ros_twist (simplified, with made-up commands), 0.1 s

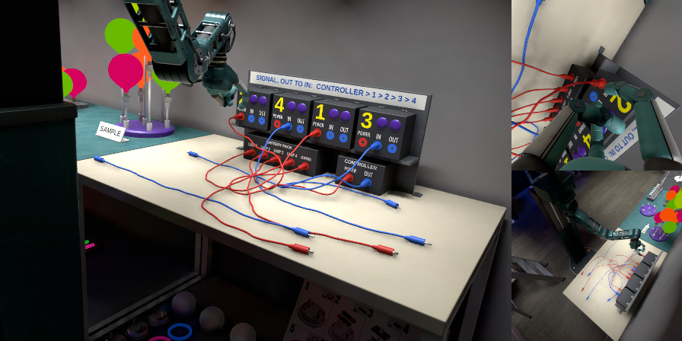R 652 195 161, 67 5 -74, 74 -3 67, 33, tips 0 30 107, 19 11 152, -19 11 152. Base. Camera -373 -567 367, 80 52 -29, 56 -82 8

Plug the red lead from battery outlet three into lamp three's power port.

twist: {linear: {x: -0.011, y: 0.003, z: 0.017}, angular: {x: 0.17, y: -0.41, z: 0.00}}
gripper: {position: 0.033}
thumb: {thumb_x: 0.000, thumb_y: 0.000, thumb_z: 0.000}
index: {index_x: 0.000, index_y: 0.000, index_z: 0.000}
middle: {middle_x: 0.000, middle_y: 0.000, middle_z: 0.000}
cmd_vel: {linear: {x: 0.000, y: 0.000}, angular: {z: 0.00}}
